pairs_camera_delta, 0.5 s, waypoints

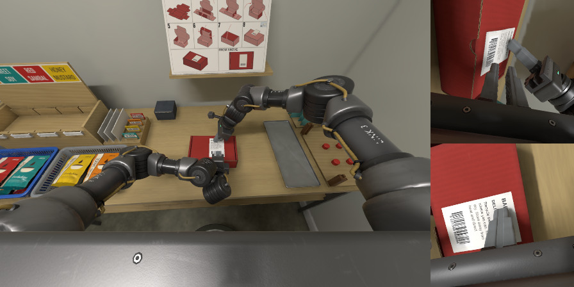R 3 -20 745, -40 54 74, 0 -81 59, 0. L 13 54 660, 4 -49 87, 0 -87 -49, 12. Base. Head 0 54. Camera 1533, 0 -59 -81

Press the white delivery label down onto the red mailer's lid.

R: position x=-1 y=+23 z=-23 rotation rx=+0.0 ry=+0.1 rz=+0.0 grip=+1 | L: position x=-92 y=-46 z=-40 rotation rx=-2.5 ry=+1.1 rz=+2.1 grip=+38 | base forward=+0 left=+0 turn_left=+0.0
